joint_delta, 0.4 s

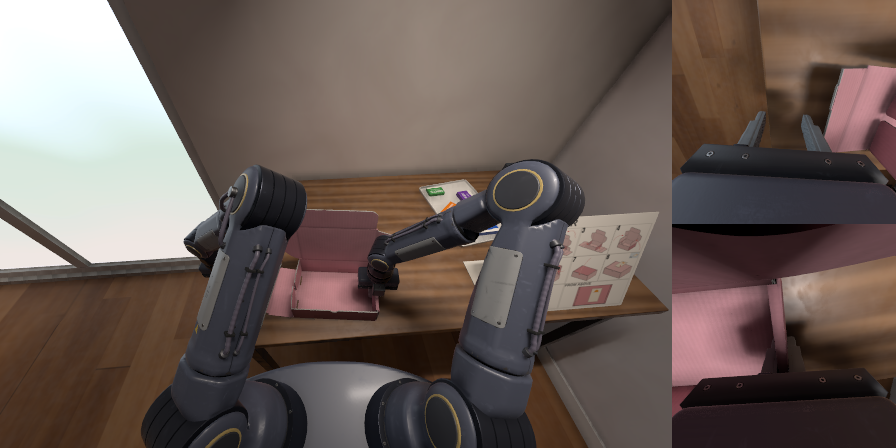R joints 0 47 14 118 -60 36 68, 387 -119 22, 1 0 -100, -4 -100 0, 9. L joints -34 62 -75 113 -120 -48 111, 405 309 56, 1 0 -100, -4 -100 0, 52. Torso joints 512. Base. Head 0 49. Camera 51 0 742, 65 0 -76, 0 -100 0

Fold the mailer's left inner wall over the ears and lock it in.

R501506499497499498499498 L408503470520478473569500 B500500500 E501500
